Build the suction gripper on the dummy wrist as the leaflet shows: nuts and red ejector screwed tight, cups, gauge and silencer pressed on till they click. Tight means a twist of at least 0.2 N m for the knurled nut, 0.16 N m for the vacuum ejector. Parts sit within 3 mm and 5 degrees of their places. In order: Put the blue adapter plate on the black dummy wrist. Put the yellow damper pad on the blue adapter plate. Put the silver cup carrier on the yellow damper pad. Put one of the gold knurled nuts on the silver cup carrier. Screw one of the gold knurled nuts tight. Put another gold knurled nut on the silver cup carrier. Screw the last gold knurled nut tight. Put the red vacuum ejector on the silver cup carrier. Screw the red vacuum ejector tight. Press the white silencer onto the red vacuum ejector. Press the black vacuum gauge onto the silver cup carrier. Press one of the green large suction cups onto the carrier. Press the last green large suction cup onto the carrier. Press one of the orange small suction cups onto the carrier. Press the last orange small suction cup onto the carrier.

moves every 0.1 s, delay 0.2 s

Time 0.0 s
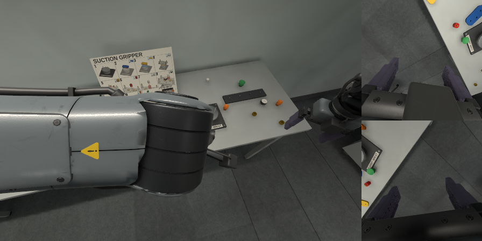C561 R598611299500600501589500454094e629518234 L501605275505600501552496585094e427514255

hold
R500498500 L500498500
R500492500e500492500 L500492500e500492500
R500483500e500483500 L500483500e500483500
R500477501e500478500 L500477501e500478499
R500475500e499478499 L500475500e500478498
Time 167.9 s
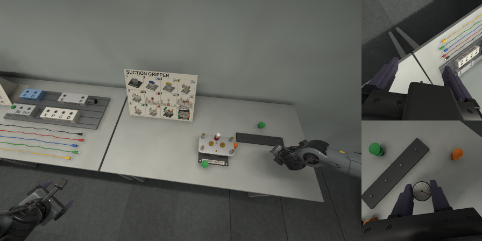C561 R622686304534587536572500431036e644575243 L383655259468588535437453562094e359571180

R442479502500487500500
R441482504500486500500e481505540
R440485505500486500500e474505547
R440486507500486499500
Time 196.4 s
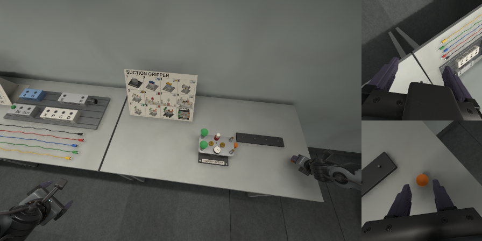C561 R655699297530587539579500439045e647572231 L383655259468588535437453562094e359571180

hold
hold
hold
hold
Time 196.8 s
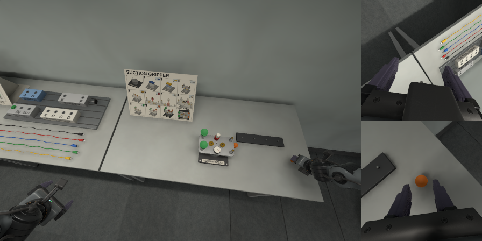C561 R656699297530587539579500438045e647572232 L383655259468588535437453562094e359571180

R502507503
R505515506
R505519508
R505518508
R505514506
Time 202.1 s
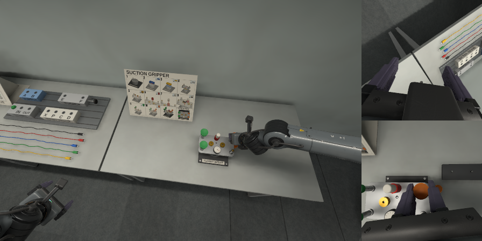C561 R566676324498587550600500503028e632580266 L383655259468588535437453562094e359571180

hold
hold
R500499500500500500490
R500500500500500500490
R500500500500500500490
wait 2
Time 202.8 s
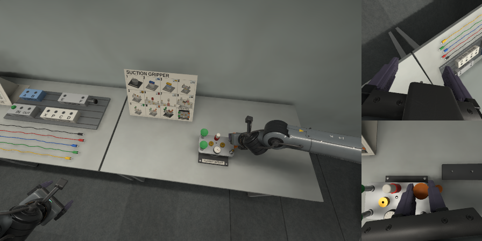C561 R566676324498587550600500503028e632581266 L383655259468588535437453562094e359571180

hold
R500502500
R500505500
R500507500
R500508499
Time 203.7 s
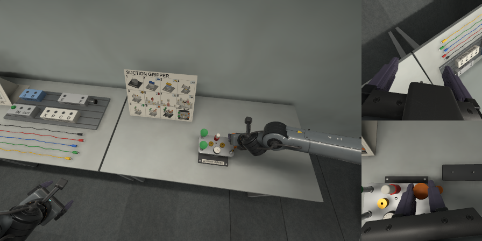C561 R566677325498586551600500503027e632581266 L383655259468588535437453562094e359571180

R500505498
R500502498
R500500498
R500498499
hold
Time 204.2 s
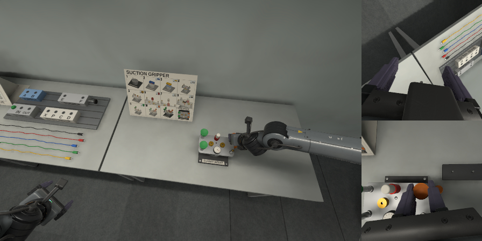C561 R566677324499586550600500503027e632581266 L383655259468588535437453562094e359571180

hold
R500498500500500500513
hold
hold
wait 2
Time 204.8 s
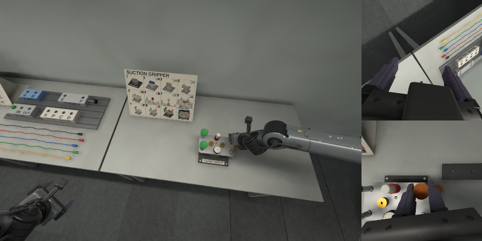C561 R566677324499587550600500503027e632581266 L383655259468588535437453562094e359571180

hold
hold
hold
R500492495
R501483490500500500505
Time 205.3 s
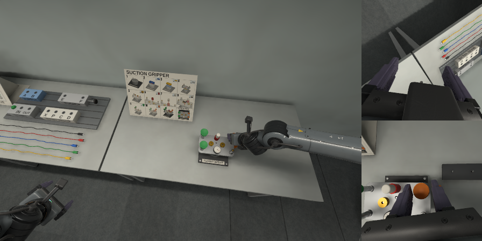C561 R566677324499587550600500503040e632581266 L383655259468588535437453562094e359571180

R503478486500499500500
R505481484500496500500
R514495486499487500500
R523511488499477500500
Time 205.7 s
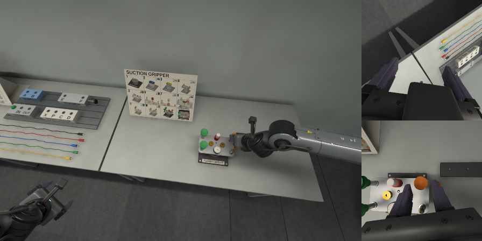C561 R567669319497587550600500506045e636578261 L383655259468588535437453562094e359572180

R528521490500472500500
R529533493501469501500
R526543498501469501500
R517549504501475500500
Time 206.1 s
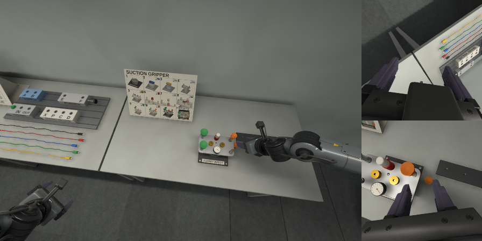C561 R576675315481587545592500538045e643575247 L383655259468588535437453562094e359572180

R505547509500484500500
R497536510500492500500
R496522507500497500500e490510518
R498511503e494504511
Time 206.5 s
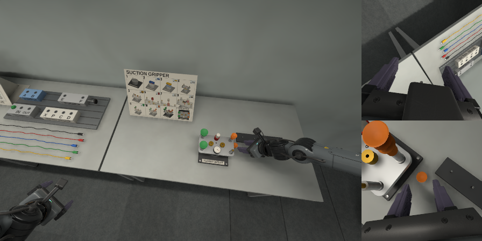C561 R582695317467587537575500566045e641579250 L383655259468588535437453562094e359571180

R499504503
hold
hold
R496508503
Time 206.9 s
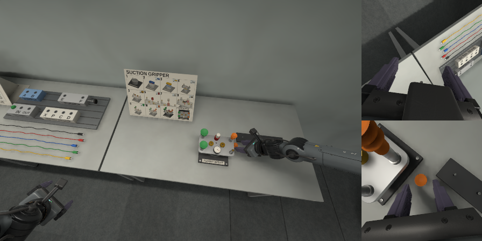C561 R581699318467587537575500567045e638582255 L383655259468588535437453562094e359571180

R493516506
R491519507
R492518508
R495514506
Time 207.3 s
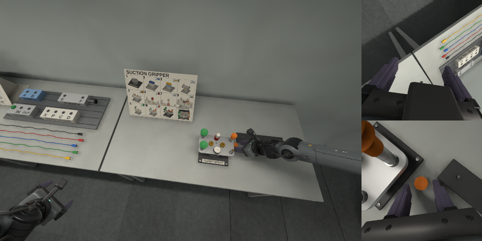C561 R579704320467587537574500567045e636584258 L383655259468588535437453562094e359571180

R497509504
R499504502
hold
R500500500
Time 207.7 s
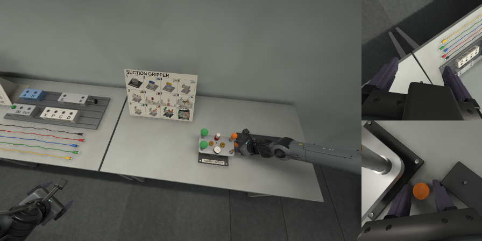C561 R577709323467587537575500567045e632589263 L383655259468588535437453562094e359571180

R500500500500500500480
hold
hold
hold
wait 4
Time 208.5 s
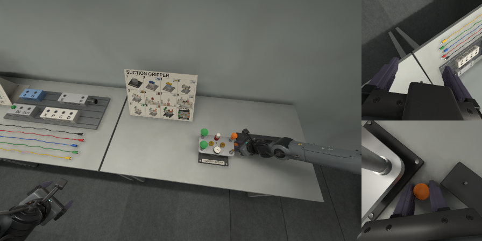C561 R576709323467587537575500567028e632589263 L383655259468588535437453562094e359571180

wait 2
R504492496
R507482492
R508470491
R506461491
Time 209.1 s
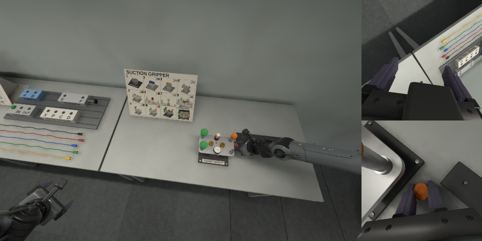C561 R578707321467587537575500567026e635586260 L383654259468588535437453562094e359571180

R503452490500499500500
R499447486500497500500
R489448483500495500500
R476454482500493501500
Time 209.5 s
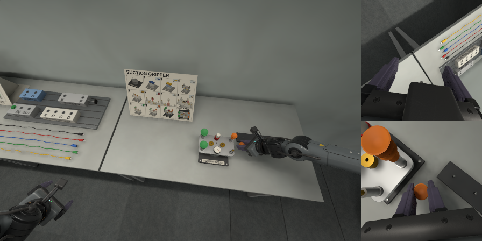C561 R580691318467587537574500567026e641579251 L383655259468588535437453562094e359572180

R464467482500490501500
R460482484499490500500
R472497489499493500500
R487507495
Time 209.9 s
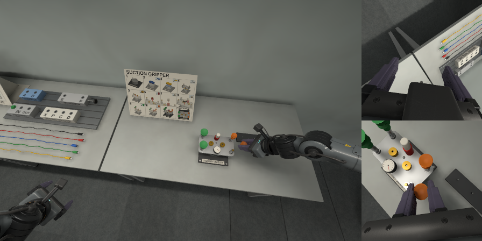C561 R568671309462586533565500576026e644574244 L383655259468588535437453562094e359571180

R497508498500499500500
R499504500
R499501500
hold
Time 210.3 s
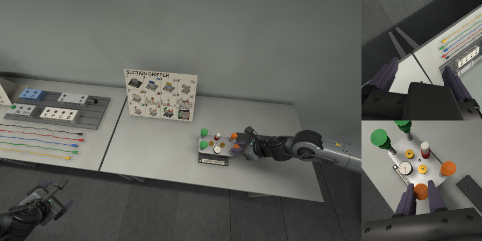C561 R563672307461587531562500578027e643575247 L383655259468588535437453562094e359571180

hold
hold
R500503501500500500497
R500505501
R500505500
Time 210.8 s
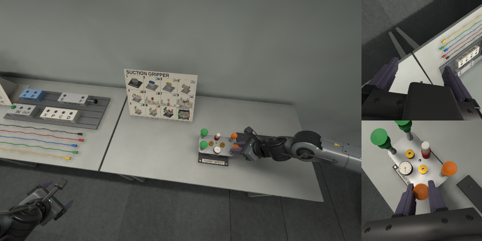C561 R562673307461587531562500579028e643575247 L383655259468588535437453562094e359571180

R500503500
R500503500
R500503500
R500503500
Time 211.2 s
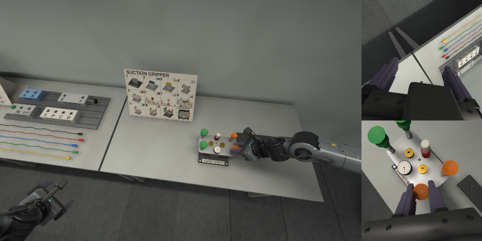C561 R562675307461587531562500579028e642576248 L383655259468588535437453562094e359571180

R500503500
hold
R500501500
R500501500
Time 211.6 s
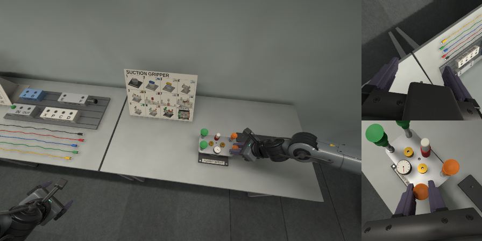C561 R562676307461587531562500579028e642576248 L383655259468588535437453562094e359571180

hold
hold
R500500500500500500490
hold
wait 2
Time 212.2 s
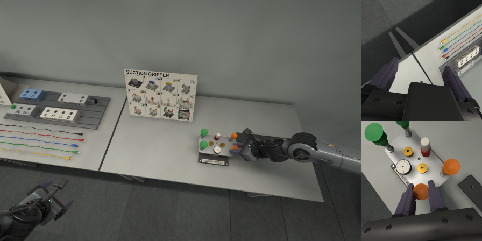C561 R563676307461587531562500579028e642576248 L383655259468588535437453562094e359571180

hold
R500503500
R500506500
R500508500
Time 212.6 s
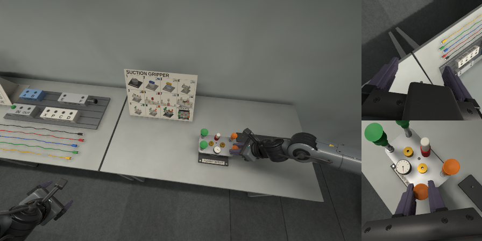C561 R562677307461587531562500579027e642576249 L383655259468588535437453562094e359571180

R500510499
R501511499
hold
hold
